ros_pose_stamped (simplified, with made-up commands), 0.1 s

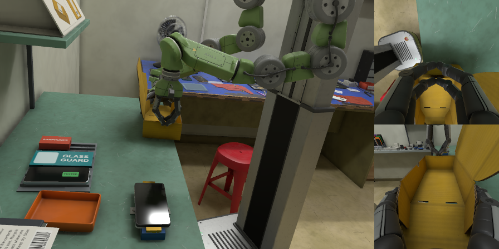R 376 -247 870, 26 92 -30, 96 -27 0, 126, tips 18 -77 145, 18 77 145, -18 75 145, -18 -76 145. L 450 -27 918, 1 -2 -100, 95 -32 1, 0, tips 19 6 146, 18 -8 146, -18 -7 144, -18 5 145. Base. Camera 869 925 1336, -44 -82 -38, -90 42 13
right_pose: {position: {x: 0.3762, y: -0.2469, z: 0.8696}, orientation: {x: -0.640, y: -0.489, z: -0.473, w: 0.358}}
right_gripper: {position: 0.1261}
right_thumb: {thumb_x: 0.0181, thumb_y: -0.0765, thumb_z: 0.1452}
right_index: {index_x: 0.0184, index_y: 0.0768, index_z: 0.1452}
right_middle: {middle_x: -0.0184, middle_y: 0.0751, middle_z: 0.1454}
right_ring: {ring_x: -0.0184, ring_y: -0.0763, ring_z: 0.1450}
left_pose: {position: {x: 0.4501, y: -0.0270, z: 0.9179}, orientation: {x: 0.813, y: 0.583, z: -0.001, w: 0.010}}
left_gripper: {position: 0.0000}
left_thumb: {thumb_x: 0.0186, thumb_y: 0.0056, thumb_z: 0.1458}
left_index: {index_x: 0.0184, index_y: -0.0080, index_z: 0.1461}
left_middle: {middle_x: -0.0184, middle_y: -0.0072, middle_z: 0.1444}
left_ring: {ring_x: -0.0184, ring_y: 0.0053, ring_z: 0.1446}
base: {forward: 0.0000, left: 0.0000, turn_left: 0.000}

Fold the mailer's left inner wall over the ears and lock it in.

right_pose: {position: {x: 0.3796, y: -0.2476, z: 0.8687}, orientation: {x: -0.640, y: -0.489, z: -0.473, w: 0.358}}
right_thumb: {thumb_x: 0.0181, thumb_y: -0.0761, thumb_z: 0.1453}
right_index: {index_x: 0.0184, index_y: 0.0741, index_z: 0.1463}
right_middle: {middle_x: -0.0184, middle_y: 0.0759, middle_z: 0.1455}
right_ring: {ring_x: -0.0184, ring_y: -0.0764, ring_z: 0.1449}
left_pose: {position: {x: 0.4450, y: -0.0339, z: 0.9327}, orientation: {x: 0.762, y: 0.648, z: 0.002, w: 0.005}}
left_gripper: {position: 0.0335}
left_thumb: {thumb_x: 0.0186, thumb_y: 0.0306, thumb_z: 0.1468}
left_index: {index_x: 0.0184, index_y: -0.0310, index_z: 0.1471}
left_middle: {middle_x: -0.0184, middle_y: -0.0322, middle_z: 0.1474}
left_ring: {ring_x: -0.0184, ring_y: 0.0313, ring_z: 0.1476}
base: {forward: 0.0002, left: -0.0001, turn_left: 0.000}
